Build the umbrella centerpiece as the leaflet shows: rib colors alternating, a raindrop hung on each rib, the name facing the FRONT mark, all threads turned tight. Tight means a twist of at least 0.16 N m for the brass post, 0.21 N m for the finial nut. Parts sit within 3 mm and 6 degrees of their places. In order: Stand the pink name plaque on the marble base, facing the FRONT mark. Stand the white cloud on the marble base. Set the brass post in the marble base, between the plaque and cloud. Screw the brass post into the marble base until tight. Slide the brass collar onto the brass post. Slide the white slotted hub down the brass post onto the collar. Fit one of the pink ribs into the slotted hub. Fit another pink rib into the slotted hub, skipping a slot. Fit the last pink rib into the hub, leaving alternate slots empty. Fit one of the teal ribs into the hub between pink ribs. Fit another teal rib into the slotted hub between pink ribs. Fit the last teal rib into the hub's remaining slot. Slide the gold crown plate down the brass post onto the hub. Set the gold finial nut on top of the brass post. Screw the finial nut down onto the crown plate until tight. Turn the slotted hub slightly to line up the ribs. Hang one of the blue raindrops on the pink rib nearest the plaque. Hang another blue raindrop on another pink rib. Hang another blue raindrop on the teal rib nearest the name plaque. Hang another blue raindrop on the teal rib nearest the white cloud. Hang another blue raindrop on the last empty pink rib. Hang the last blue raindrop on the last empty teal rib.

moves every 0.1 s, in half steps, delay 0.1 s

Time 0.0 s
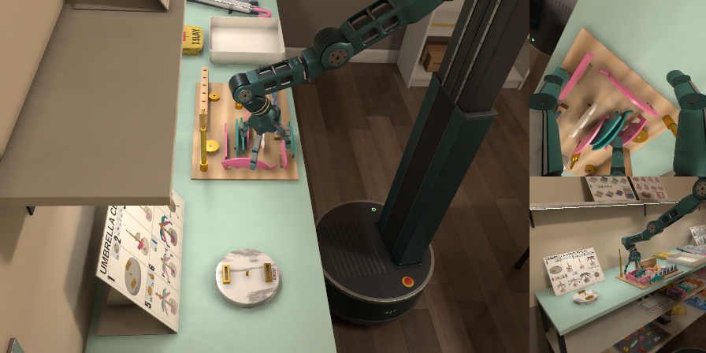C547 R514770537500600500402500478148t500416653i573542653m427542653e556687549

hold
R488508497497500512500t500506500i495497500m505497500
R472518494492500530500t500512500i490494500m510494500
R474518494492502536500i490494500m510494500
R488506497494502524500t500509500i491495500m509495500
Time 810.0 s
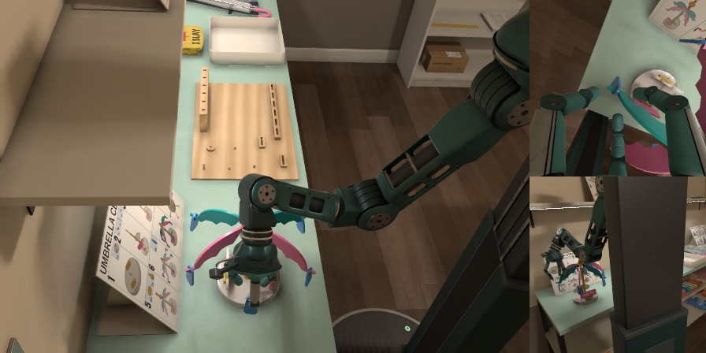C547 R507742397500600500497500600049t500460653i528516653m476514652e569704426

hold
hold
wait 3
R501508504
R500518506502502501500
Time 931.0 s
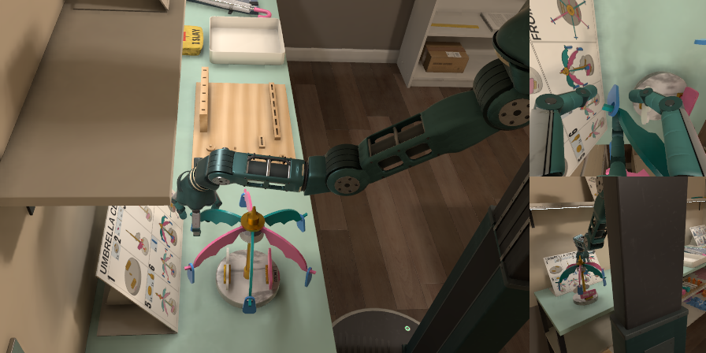C547 R473756451500600499588499453048t500457653i524514653m476514652e554692439

R500444500
R502428499501500502500
R503410497495506518500
R507402494489512534500
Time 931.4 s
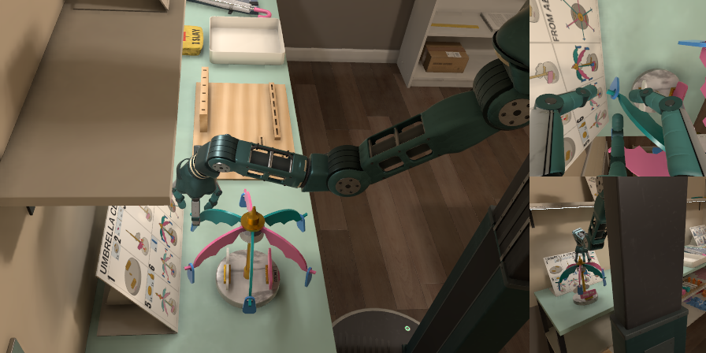C547 R473744451498600499588501453048t500457653i524514653m476514652e555693439

R513392488475524549500
R515382481459534558500
R517376474445538560500
R517378472436538557500
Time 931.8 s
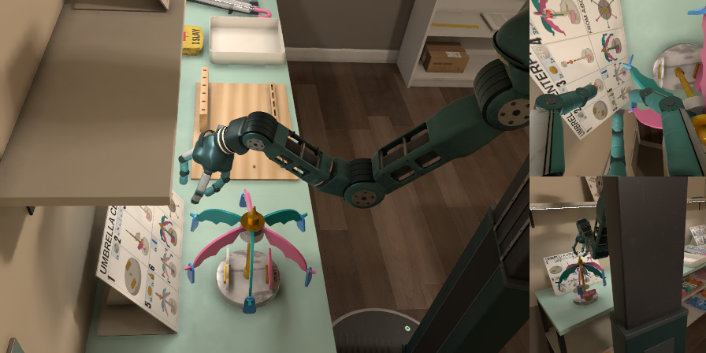C547 R474721448461591483574520435048t500457653i524514653m476514652e565703440

R517382468427536549500
R516386464421532542500
R516392464417528537500
R518400463413526530500
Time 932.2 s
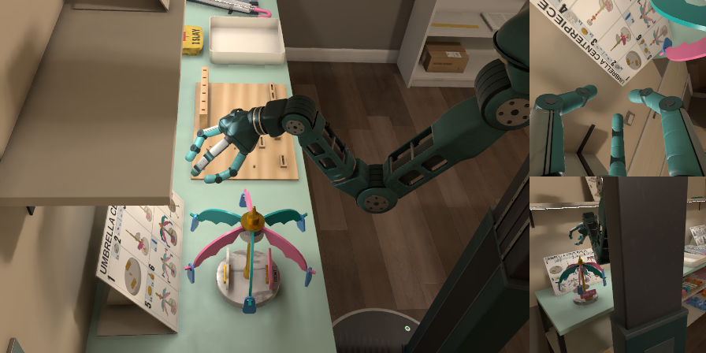C547 R477696440428556459550501414048t500457653i524514653m476514652e574708442

R518410463411522524500
R518418461410518519500
R519430459407516511500
R519440459406514505500
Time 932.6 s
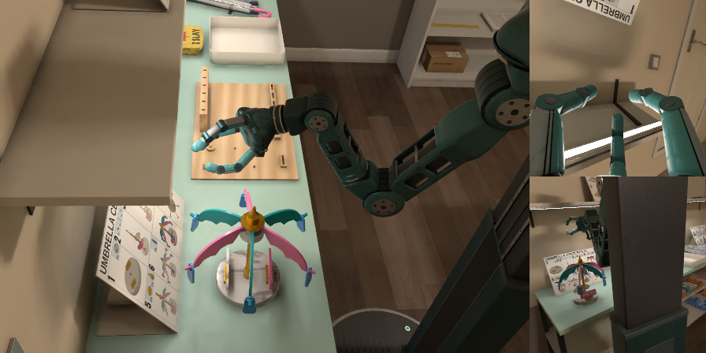C547 R480676432415513449540454421048t500457653i524514653m476514652e579711441

R521454458406512501500
R522466460407510494500
R523476460407508488500
R523490460407506482500
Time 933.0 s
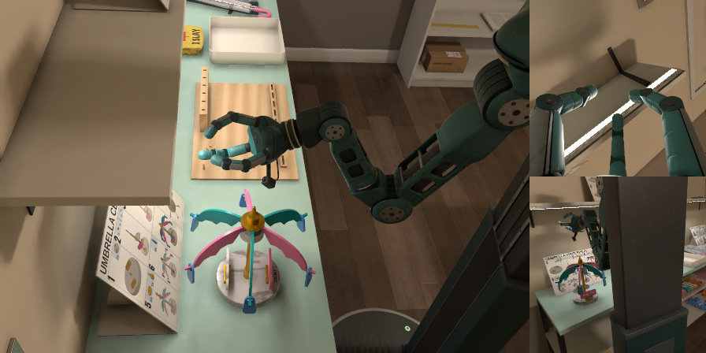C547 R485667424410483459534414463048t500457653i524514653m476514652e583713438

R523504460409508475500
R524518462411508468500
R526530461414508463500
R526542461418510456500
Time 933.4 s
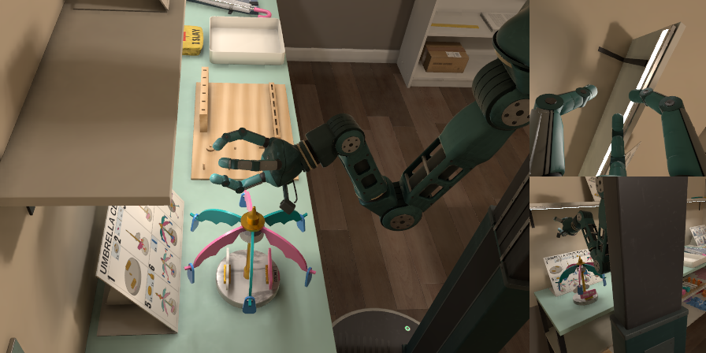C547 R490668416405480478515404522048t500457653i524514653m476514652e587715435

R527556463423512450500
R525568465425514445500
R526582467432518439500
R526592467436520433500
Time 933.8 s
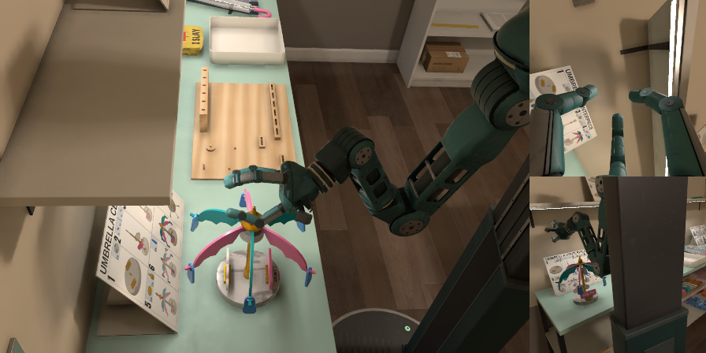C547 R495681409401507491489429569048t500457653i524514653m476514652e591716432

R525600465443522427500
R524608468448524424500
R522610468457526419500
R522616468465526417500
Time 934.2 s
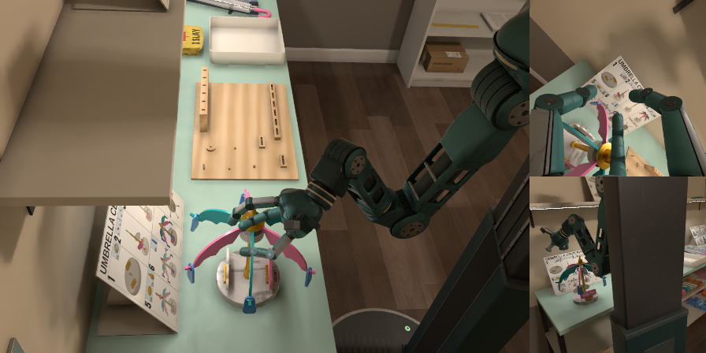C547 R501703402416553495477471593048t500457653i524514653m476514652e590715430

R521614471472528414500
R518614476480528412500
R512606484489528415500
R504596493497526421500
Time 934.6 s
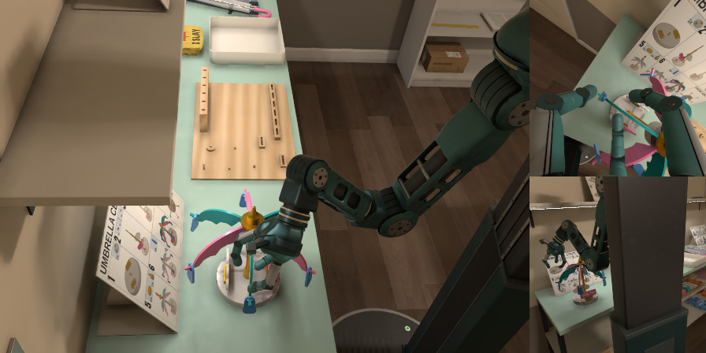C547 R506728397460592495487500599048t500457653i524514653m476514652e582712428

R498574499502520437500
R495548504504512457500
R497524505502506479500
R501508502
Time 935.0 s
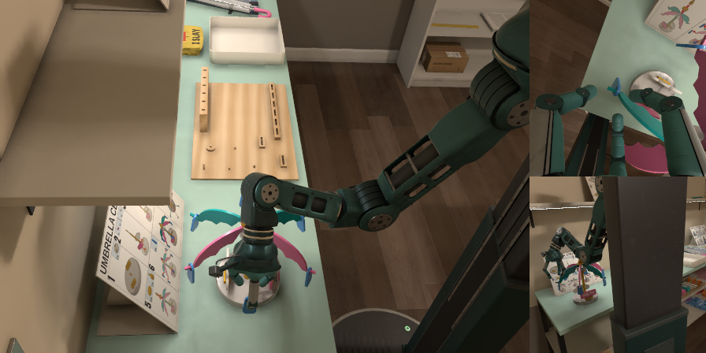C547 R506742397499600500500500600048t500457653i524514653m476514652e570705426

hold
hold
R499510504502500499500
R497520505
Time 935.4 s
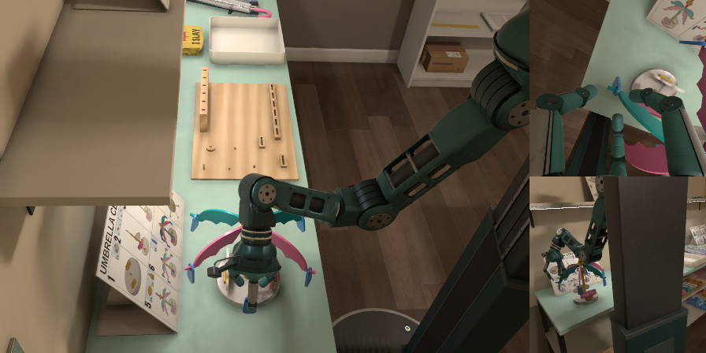C547 R507742397500600499501501600048t500457653i524514653m476514652e569704426

R499524504
R501524502
R501528502
R500534500
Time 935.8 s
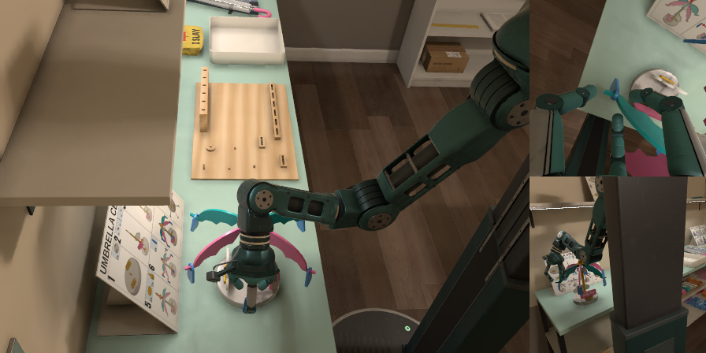C547 R506747397501600500501500600048t500457653i524514653m476514652e569705427

R500540500
R500538500
R500530500
R500520500
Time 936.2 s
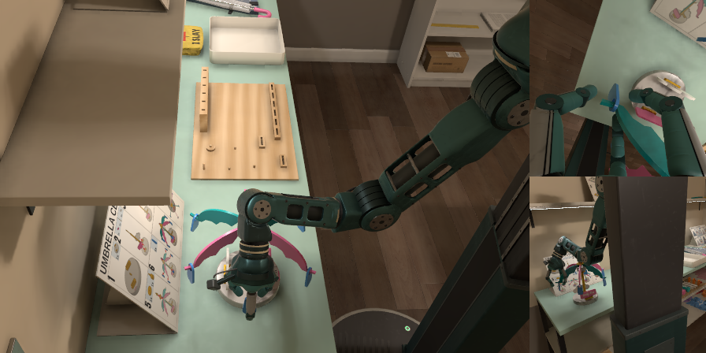C547 R506755397501600500501500600048t500457653i524514653m476514652e571706427

R500512500501500502500
hold
hold
hold
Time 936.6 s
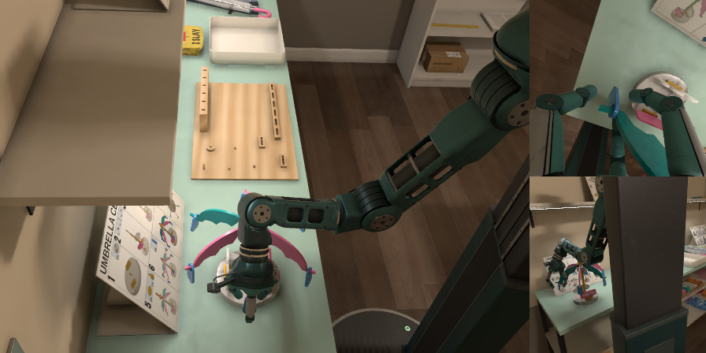C547 R506757397500600501501499600048t500457653i524514653m476514652e571706427

Ri492496502m508496502
hold
Ri491495501m508495501
Ri491495498m509495498
Ri493496498m507496498
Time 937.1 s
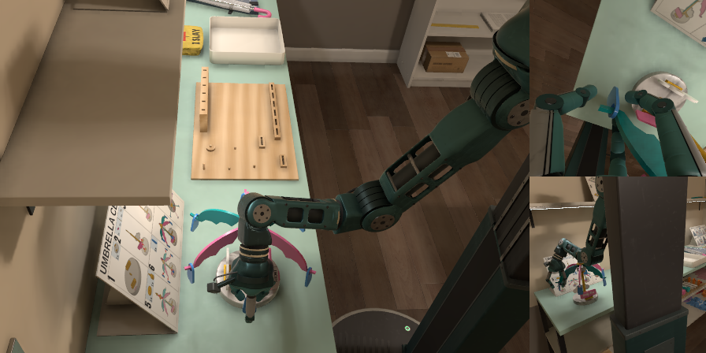C547 R506757397500600501501499600038t500457653i517510655m483510654e571706427

hold
hold
hold
hold
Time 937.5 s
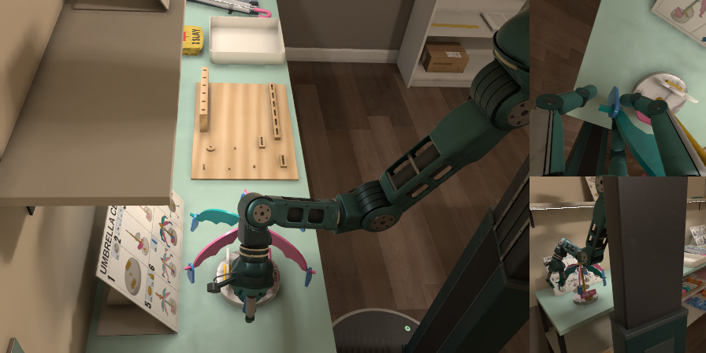C547 R506757397500600501501499600028t500458653i511506653m489506652e571706427

hold
R501500498
R500498494
R500498492
R500498492
R500498492
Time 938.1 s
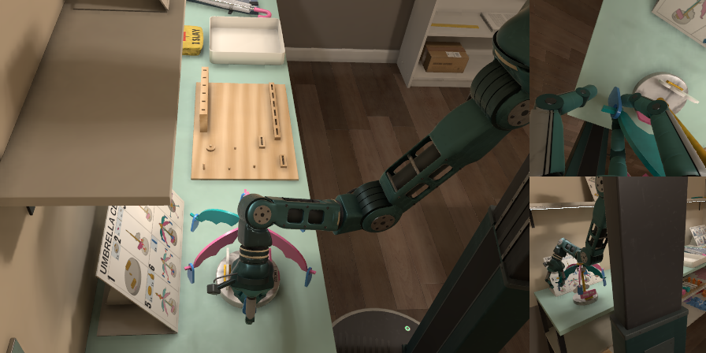C547 R506757396500600501501499600028t500458653i511506653m489506652e571706426

R499496490
R500496492
hold
R501500502
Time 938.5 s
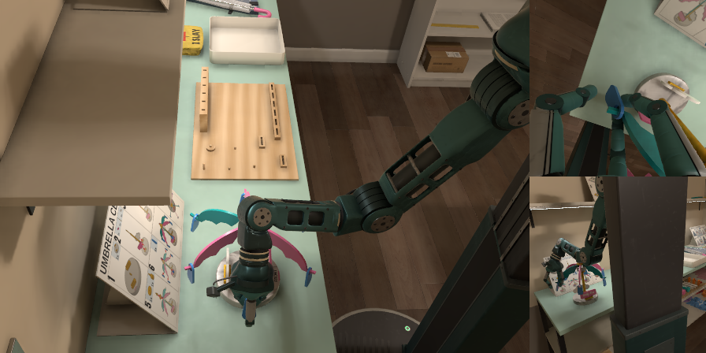C547 R506756395500600501501499600028t500458653i511506653m489506652e571706426

hold
R500500506
R500500506
R500502506
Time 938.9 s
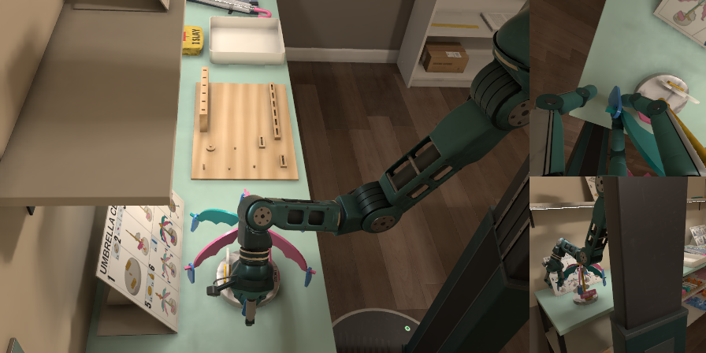C547 R506756395500600501501499600028t500458653i511506653m489506652e571706426

R501502504
hold
hold
Ri508505499m492505499
hold
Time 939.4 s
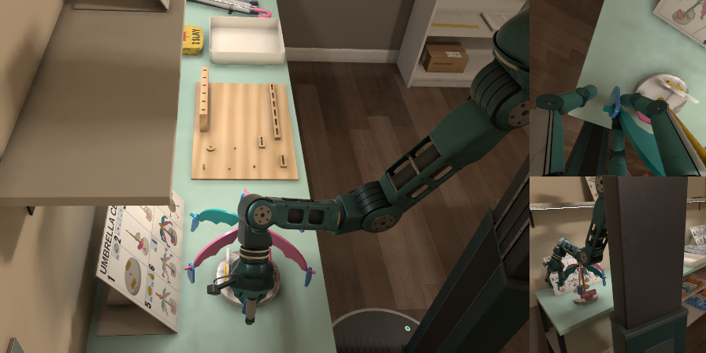C547 R506756396500600500501500600028t500458653i511506653m489506652e571706426

Ri508505500m491505500
Ri509505501m491505501
hold
hold
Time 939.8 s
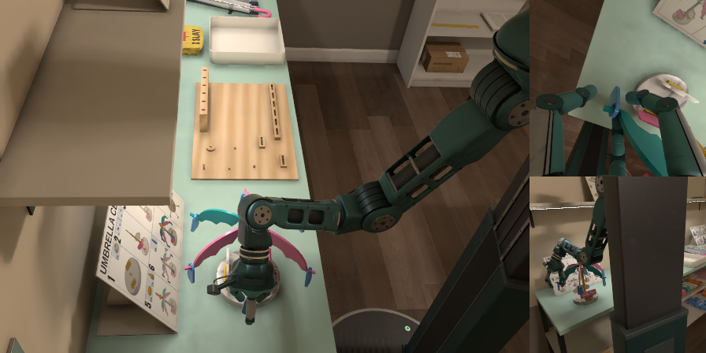C547 R506756396500600501501499600044t500458653i521512652m479512652e571706426

hold
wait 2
R500486500
R500470500
R500446500
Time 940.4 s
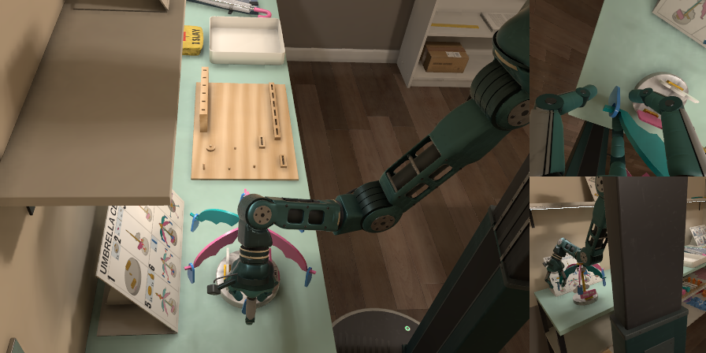C547 R506756396500600501501499600048t500457653i524514653m476514653e571706426

R500428500
R496406501500504500500
R487394504499510498500
R461402518499534498500
